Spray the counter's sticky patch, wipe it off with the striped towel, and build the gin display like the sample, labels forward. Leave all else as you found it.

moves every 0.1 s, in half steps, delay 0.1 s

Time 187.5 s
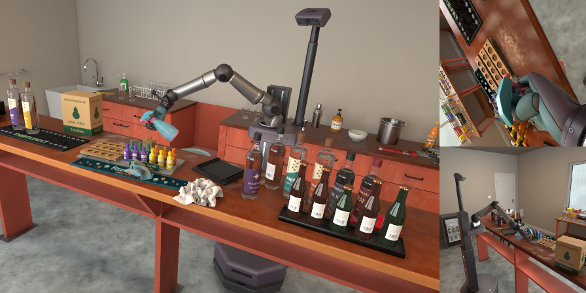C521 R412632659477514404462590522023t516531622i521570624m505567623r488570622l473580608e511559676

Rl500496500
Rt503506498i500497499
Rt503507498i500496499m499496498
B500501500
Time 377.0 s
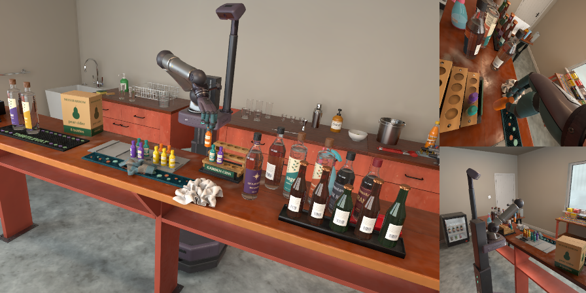C521 R503608591500600500555500416009t514533625i524557626m506558625r490542557l478541552e434548683

R597532524500486500500
R575578526500490500500
R554610525498492499500
R535616520e515524469
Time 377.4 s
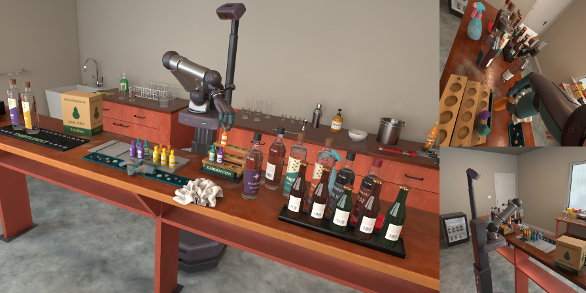C521 R519614594500600500561501421009t514533624i524557626m506558625r490542557l478541552e440550677

R519600514
R507568510
R501536506
hold
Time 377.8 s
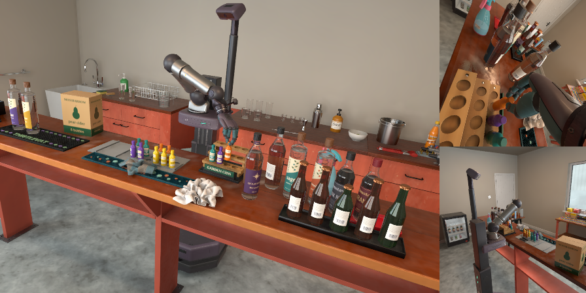C521 R522630596500600500562500421009t514533624i524557626m506558625r490542557l478541552e441552674

hold
hold
hold
hold
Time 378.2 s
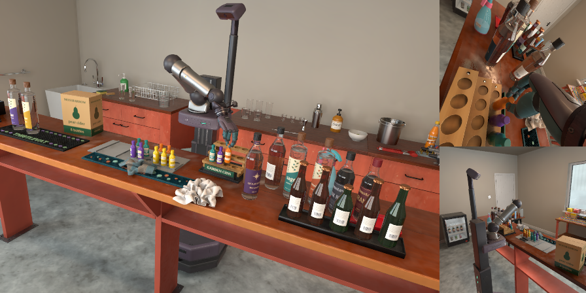C521 R522631596500600500562500421009t514533624i524557626m506558625r490542557l478541552e441553674

R498496503
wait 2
R498498503
R498504503
R499508502
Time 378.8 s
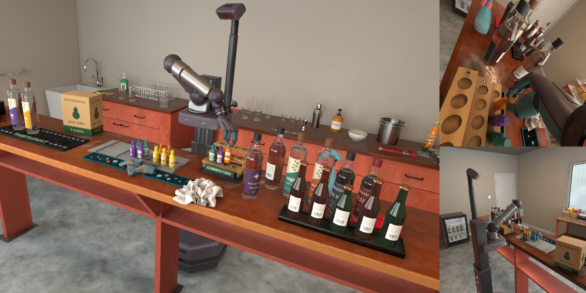C521 R522631596500600500562500421009t514533624i524557626m506558625r490542557l478541552e441553674

R500512503
R500512503
R500512503
R498512503
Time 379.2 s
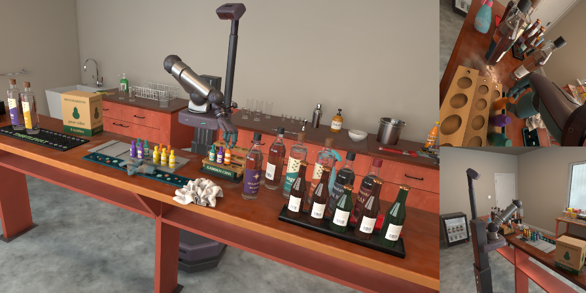C521 R522633596500600500562500421009t514533624i524557626m506558625r490542557l478541552e441553673

R498512503
R499512504
R500512503
R500510503
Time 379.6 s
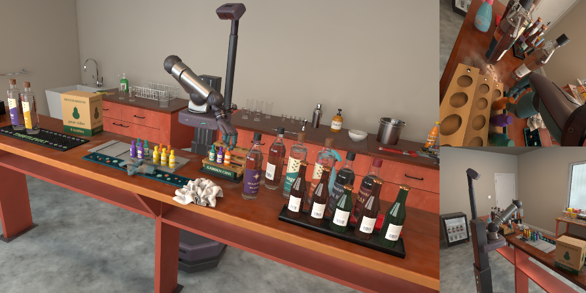C521 R522636596500600500562500421009t514533624i524557626m506558625r490542557l478541552e442554673

R499510502
R498506503
hold
hold
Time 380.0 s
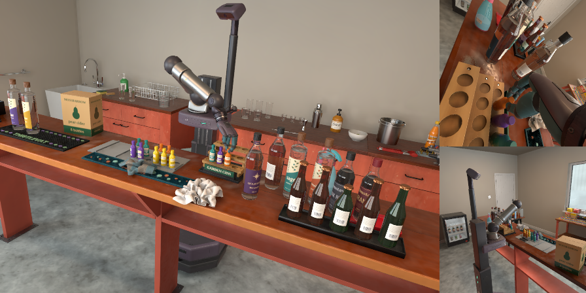C521 R522637596500600500562500421009t514533624i524557626m506558625r490542557l478541552e442554672

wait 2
Rt501505499i499496499m500498499
Rt500501500i500499500m500499500
R500498503t500498500i500502500m500502500
Rt500496500i500504500m500504500
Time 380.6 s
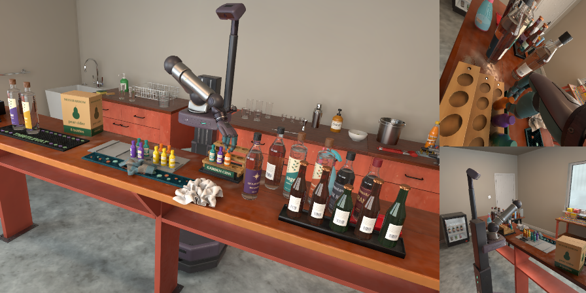C521 R522637596500600500562500421011t514532625i524557627m506558626r490542557l478541552e442554672

Rt500491499i501513499m500510499r500499502l500499501
Rt501492500i500512499m500509500r500499504l500500503
Rt501497500i499507499m500506500l500499504
Rl500499502
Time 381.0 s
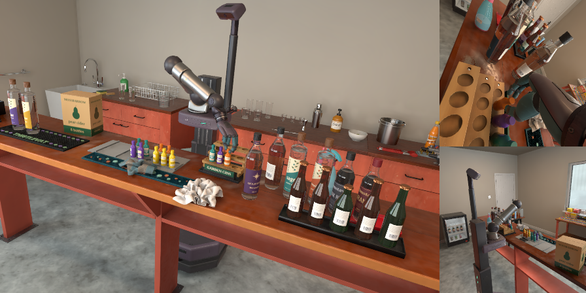C521 R522638596500600500562500421029t514524624i524568625m506568625r490541560l478541554e442554672

R496490505r500500502l500500502
R495474504i500499500r500500502l501498503
R479456505l501499504
R454442506r500500502e461492529
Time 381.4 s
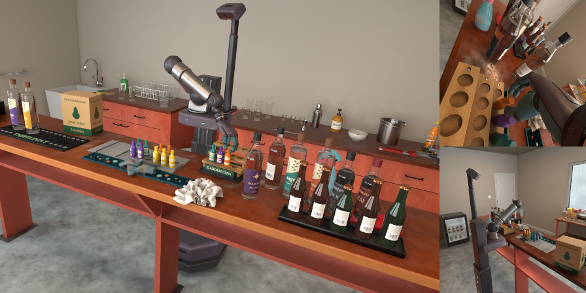C521 R522636596500600500562500421028t515525625i523568625m506568625r490541562l478539557e441553673

R418442510500502500500r500500502e441492543
R383454511500504500500e421498556
R359474513500506500500r500500502e411506564
R346496513500506500500r500499501e408520564
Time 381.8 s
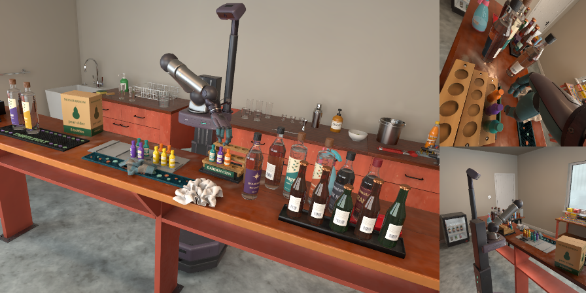C521 R509627597500600499561500421028t515525625i524568625m506568625r490541564l479539559e430552682

R342516516502506501500r500499501e408530564
R342526516r500499501
R342532516500506500500
R343534514
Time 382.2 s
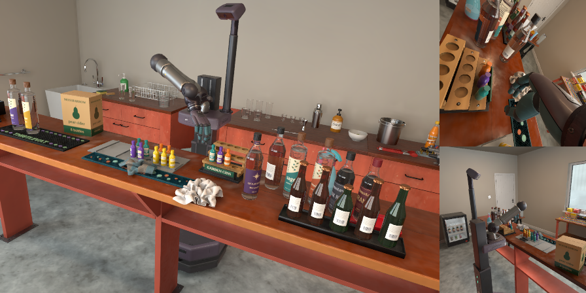C521 R483629599500600500558500419028t515525625i524568625m506568625r490540566l479539559e415557692

R353536514500506500500e430550555
R372532512e440550548
R400532511500504500500e455544534
R437534508
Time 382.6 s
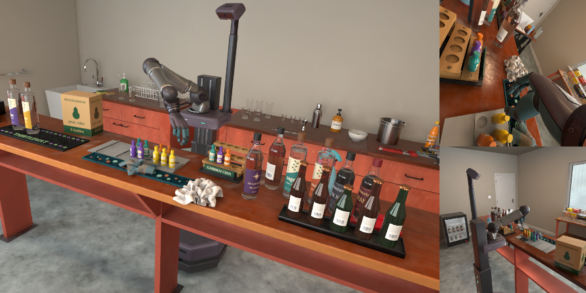C521 R460635600500600500556500417028t515525625i524568625m506568625r490540566l479539559e405565701

R466532505
hold
hold
hold
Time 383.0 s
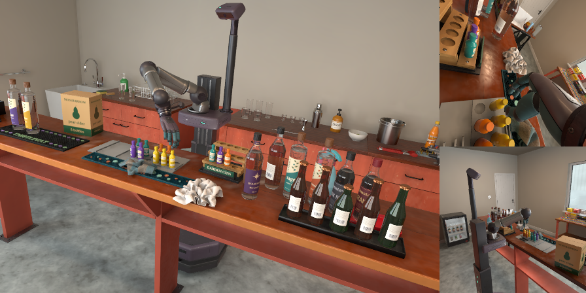C521 R453640601500600500555500417028t515525625i524568625m506568625r490540566l479539559e403568702

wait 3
R503500502
hold
R503500502
hold
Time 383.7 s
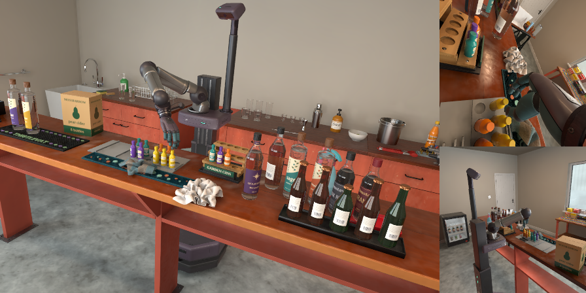C521 R454640601500600500555500417028t515525625i524568625m506568625r490540566l479539559e403567702

R502498501
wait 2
R500512503
R500528503
R500540503
R500540503
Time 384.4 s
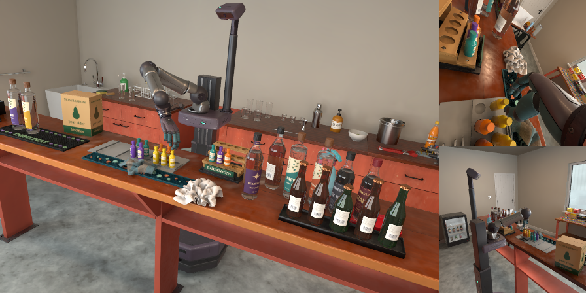C521 R454643601500600500555500417028t515525625i524568625m506568625r490540566l479539559e403569701

R502526501
hold
R500504503
R500500503
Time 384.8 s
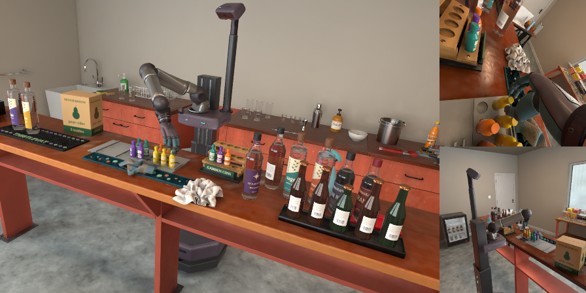C521 R454647601500600500555500417028t515525625i524568625m506568625r490540566l479539559e403570700

hold
hold
Rt500506500i500495500m500495500
hold
Ri500495500m500495500
